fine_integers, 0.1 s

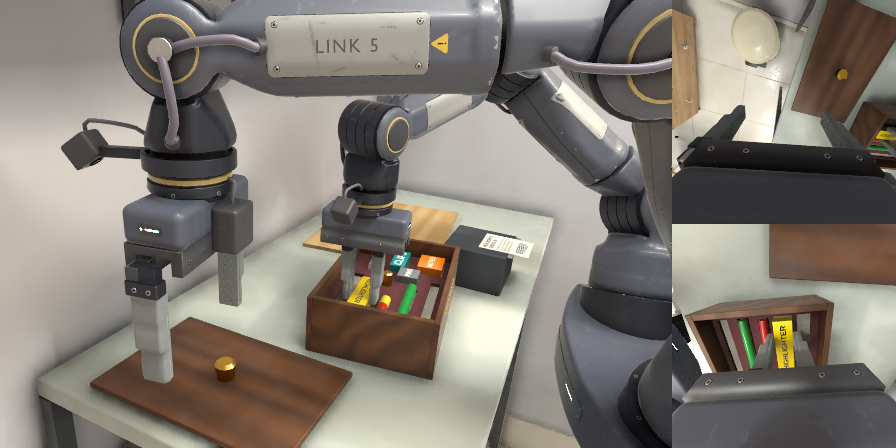R 476 97 82, 0 1 -100, 100 -4 0, 25. L 562 379 177, 0 0 -100, 0 -100 0, 110. Base. Camera 361 717 416, 23 -91 -35, -96 -26 5
47619,9717,8209,-22656,-21694,-65,2538,56208,37885,17656,31402,-11,-19,11000,0,0,0

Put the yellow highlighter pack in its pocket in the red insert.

47680,9703,7932,-22654,-21692,-63,2238,56217,37885,17649,31412,-11,-3,11000,-17,10,3
